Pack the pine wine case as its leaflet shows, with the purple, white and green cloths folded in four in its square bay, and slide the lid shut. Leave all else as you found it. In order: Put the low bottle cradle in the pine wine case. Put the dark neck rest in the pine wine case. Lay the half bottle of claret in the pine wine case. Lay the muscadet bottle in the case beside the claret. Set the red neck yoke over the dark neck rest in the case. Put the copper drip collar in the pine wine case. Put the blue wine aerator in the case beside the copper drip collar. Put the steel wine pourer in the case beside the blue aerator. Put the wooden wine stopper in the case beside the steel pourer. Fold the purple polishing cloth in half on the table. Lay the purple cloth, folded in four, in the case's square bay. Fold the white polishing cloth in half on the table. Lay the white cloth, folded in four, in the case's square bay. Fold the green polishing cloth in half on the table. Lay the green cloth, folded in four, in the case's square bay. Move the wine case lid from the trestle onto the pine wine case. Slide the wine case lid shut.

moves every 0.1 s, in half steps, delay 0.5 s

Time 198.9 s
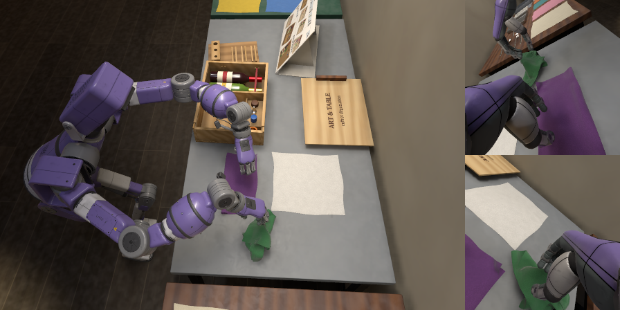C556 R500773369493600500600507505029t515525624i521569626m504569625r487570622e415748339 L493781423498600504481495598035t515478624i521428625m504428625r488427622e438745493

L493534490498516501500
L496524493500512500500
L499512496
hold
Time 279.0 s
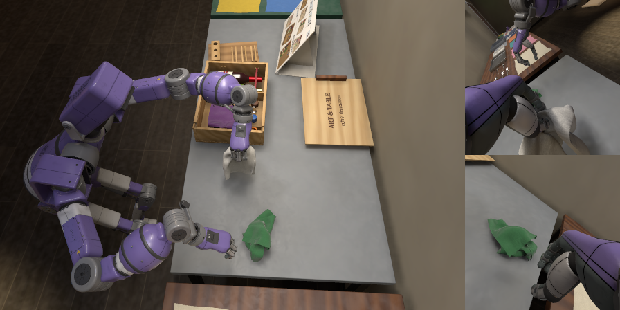C556 R475768340500600500600500491030t515524624i521569625m504569625r488570622e386748315 L489756420500600500514500599000t515457622i521441626m504443625r487447621e437727482

L493476522
L492470527
L489462534503500501500
L486456543504500499500e491470530
L484458549504500499500
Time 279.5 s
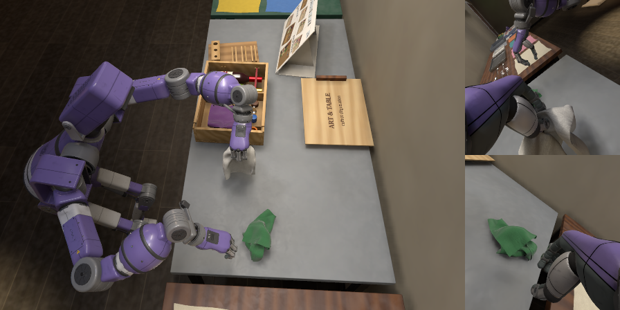C556 R475768340500600500600500491030t515524624i521569625m504569625r488570622e386748315 L489754422500600500514500599000t515457622i521441626m504443625r487447621e437726483

L485464553
L487472559503500501500
L486482562504500499500
L486488562504500499500
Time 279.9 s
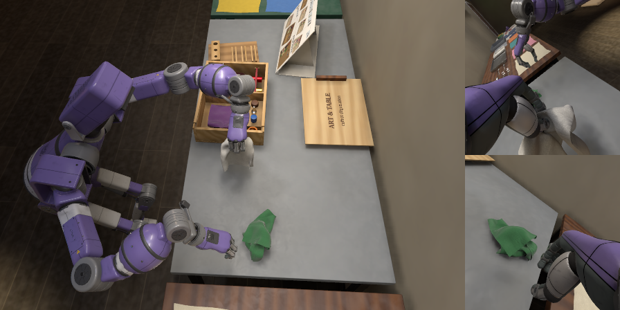C556 R475769340500600500600500491030t515524624i521569625m504569625r488570622e386748315 L487748428500600502514498599000t515457622i521441626m504443625r487447621e435722489

L487494564
L488498565503500501500e485496546
L488500565506500501500
L487498564
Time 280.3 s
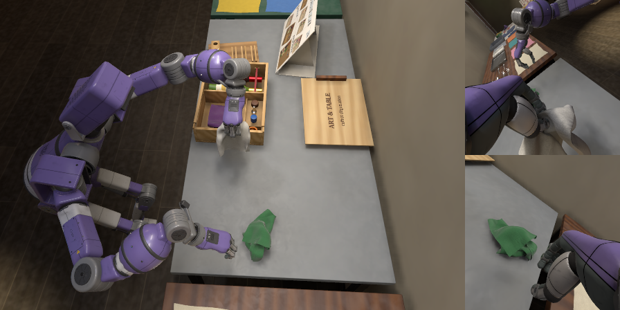C556 R475768340500600500600500491030t515524624i521569625m504569625r488570622e386748315 L484741440501600504514496599000t515457622i521441626m504443625r487447621e433720499

L488498565503500501500
L488500565504500499500
L487498564504500499500
R500500500 L487498564504500499500
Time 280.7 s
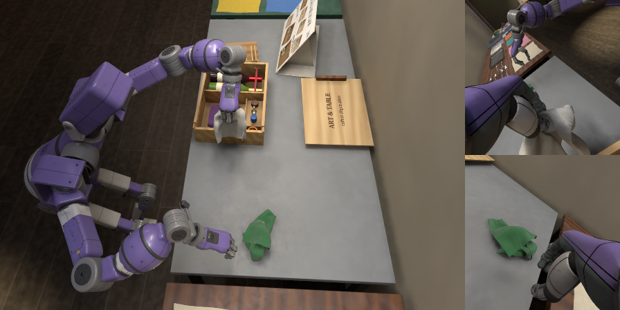C556 R475769340500600500600500491030t515524624i521569625m504569625r488570622e386748315 L480739456501600507513493599000t515457622i521441626m504443625r487447621e430720509

L488498565e477496534
L490500564503500501500
L490498564504500499500
L493500565
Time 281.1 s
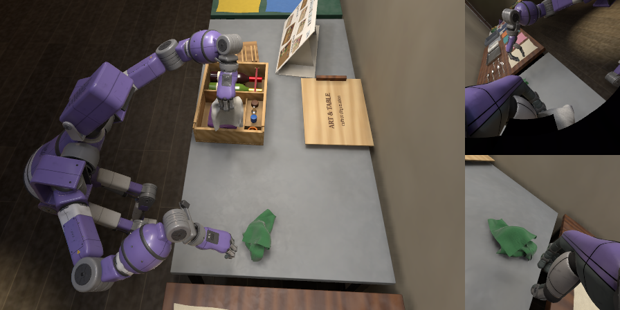C556 R475768340500600500600500491030t515524624i521569625m504569625r488570622e386748315 L478739471502600510513490599000t515457622i521441626m504443624r487447621e426721518

L496502563503500501500
L498502537
hold
hold
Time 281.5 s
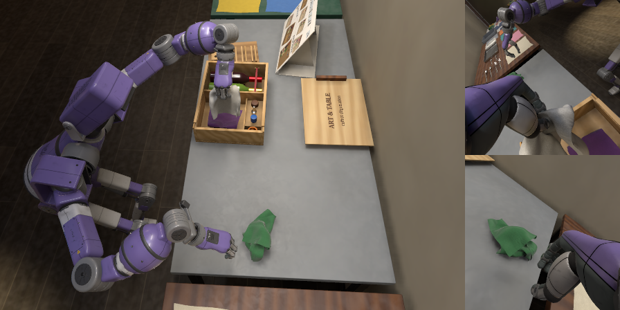C556 R475768340500600500600500491030t515524624i521569625m504569625r488570622e386748315 L476739483502599512513488598000t515457622i521442626m504443624r487447621e421721525

hold
hold
L500502529503500501500
L500502558
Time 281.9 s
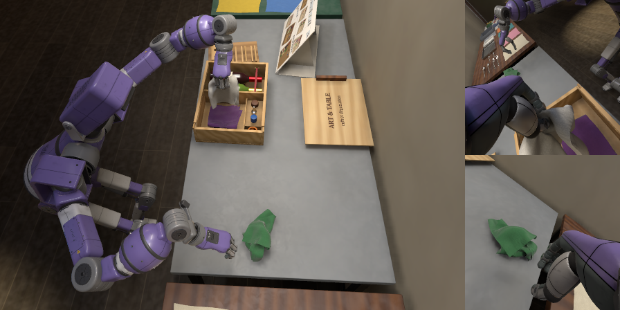C556 R475768340500600500600500491030t515524624i521569625m504569625r488570622e386748315 L475739494502599513513487598000t515457622i521442626m504443624r487447621e419722528

L502502568502500499500
L503504565
L503504565e496490505
L505504566503500501500e490480499
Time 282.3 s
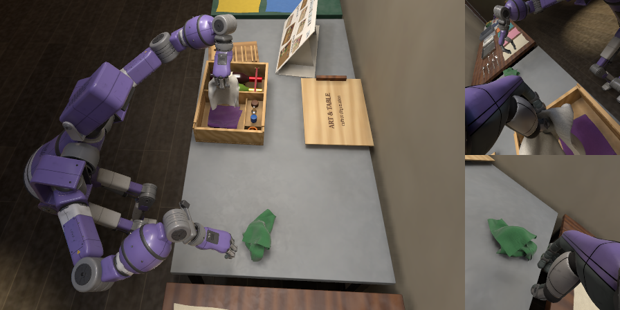C556 R475768340500600500600500491030t515524624i521569625m504569625r488570622e386748315 L475739494502599514513486598000t515457622i521442626m504443624r487447621e419722528

L505504566e496472493
L505506562e495470489
L505504554e501472483
L503502544502500499500e507474481
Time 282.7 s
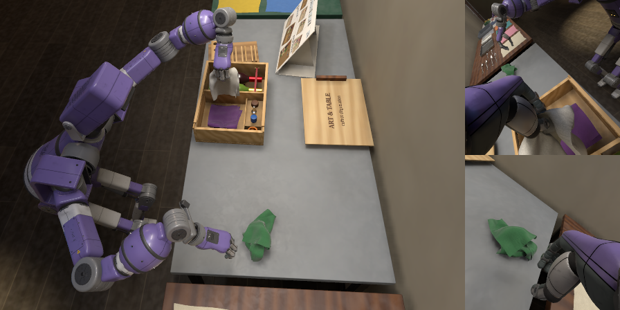C556 R475768340500600500600500491030t515524624i521569625m504569625r488570622e386748315 L475740511502599515513485598000t515457622i521442626m504443624r487447621e417722530

L503504537e509478474
L503510537504500499500e509488477
L503526537507500500500
L501546523507500500500
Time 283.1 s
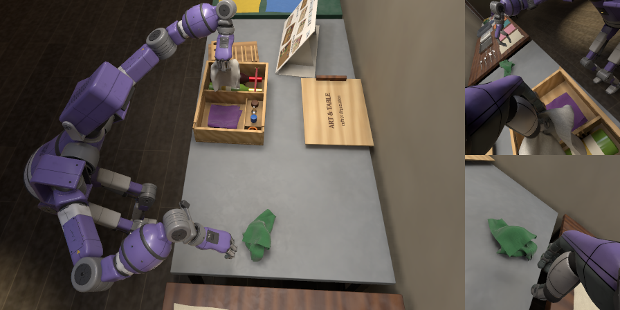C556 R475768340500600500600500491030t515524624i521569625m504569625r488570622e386748315 L476741523502599515513485598000t515457622i521442626m504443624r487447621e417716527

L499560498507500500500e466524554
L496558476508500497500
L496556464508500497500
L496552457
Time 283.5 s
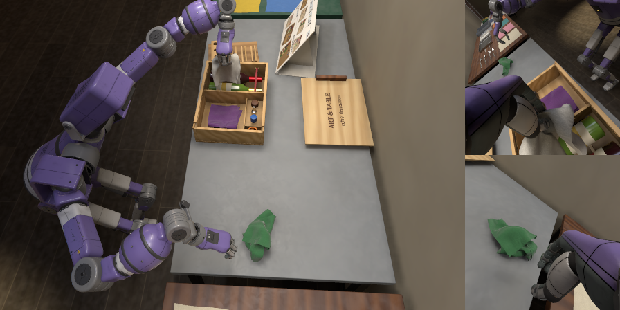C556 R475768340500600500600500491030t515524624i521569625m504569625r488570622e386748315 L477744532502598518514482597000t515457622i521442625m504443624r487447621e419713524

L497544452503502501500
L496540447504502499500
L494540444
L492540445502502499500
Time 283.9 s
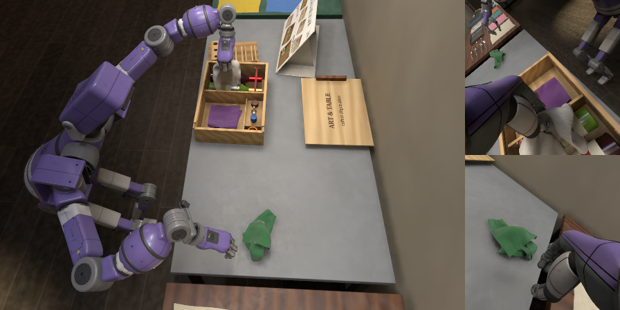C556 R475768340500600500600500491030t515524624i521569625m504569625r488570622e386748315 L477755530503597523513477596000t515457622i521442625m504443624r487447621e412718534

L492538445t502484493
L496532450500502500500
L496530457
L497524466499502498500
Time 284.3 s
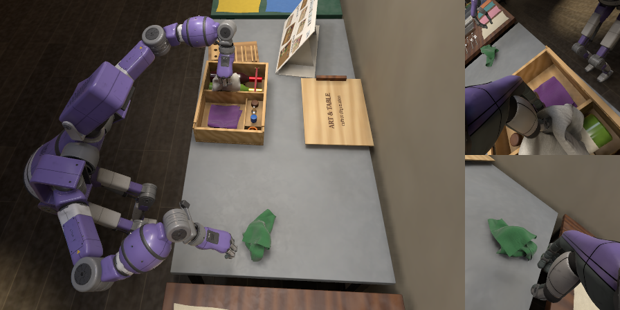C556 R475768340500600500600500491030t515524624i521569625m504569625r488570622e386748315 L476765519504596527514473595000t515457622i521442625m504443624r487447621e410721537

L496518476
L497510485
hold
L502500499
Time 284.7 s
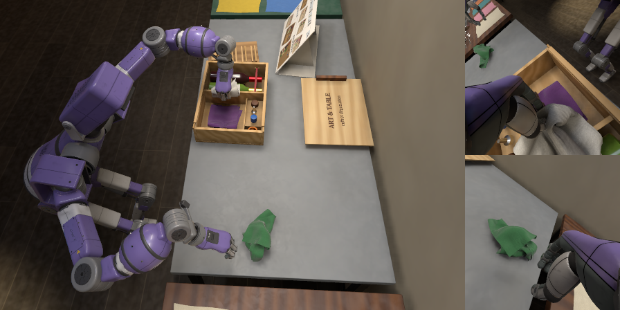C556 R475768340500600500600500491030t515524624i521569625m504569625r488570622e386748315 L474774507504596528516472595000t515457622i521442625m504443624r487447621e411723537

hold
L500500500
hold
hold
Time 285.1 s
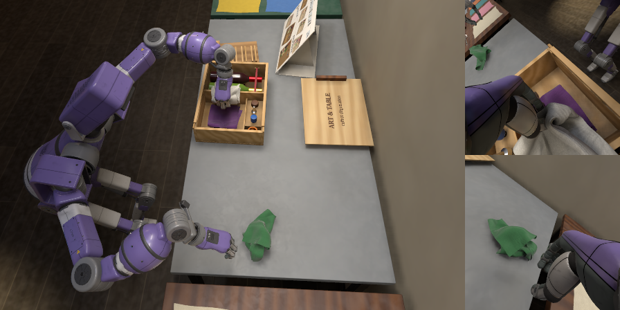C556 R475768340500600500600500491030t515524624i521569625m504569625r488570622e386748315 L474776503505596527516472595000t515457622i521442625m504443624r487447621e411724537

hold
L501502497
L500506493500502500500
L498510487
L498512482
